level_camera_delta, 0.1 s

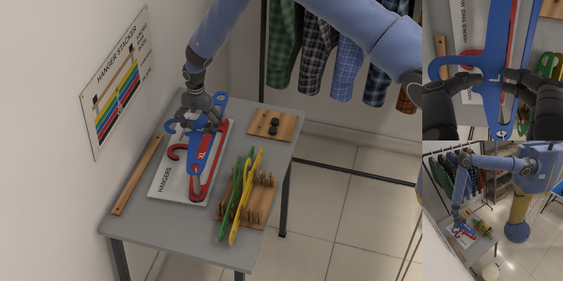R -95 1571 1637, 1 100 1, 97 -1 -25, 35, tips 0 -29 159, 15 28 160, -15 28 160. Base. Camera 2504, -2 71 71, 100 3 0

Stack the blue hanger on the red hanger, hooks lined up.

R500518501500500500485t500506497i500496498m500495498 B500500500
